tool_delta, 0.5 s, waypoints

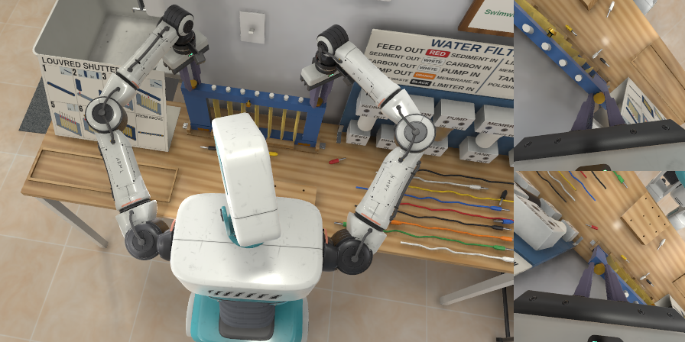R 189 1052 724, 0 100 1, -88 1 -48, 25. L -193 1052 788, 0 100 0, -71 0 -70, 25. Base. Camera 2106, 0 91 42, 100 0 0

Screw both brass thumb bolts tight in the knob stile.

R500500500500500454511 L500500500500500458511 B500500500
